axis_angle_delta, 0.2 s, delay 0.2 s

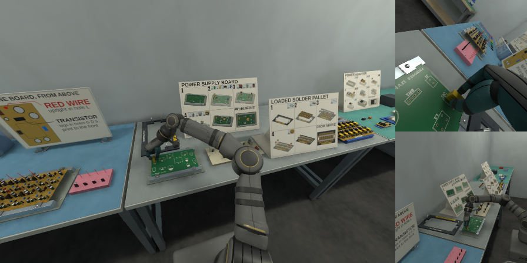R 499 219 49, 1 8 -100, -1 100 8, 0, tips 13 30 105, 13 49 105, 5 37 54. Base. Camera 24 136 528, 78 -21 -60, -26 -97 0

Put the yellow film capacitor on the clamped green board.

position: -0.1 -0.1 -0.1; rotation: 0.92 0.02 -0.39 0.1; gripper: 0.0; thumb: 0.1 0.8 -0.2; index: 0.1 -0.7 -0.2; middle: 0.0 0.0 0.0
base: 0.0 0.0 0.0
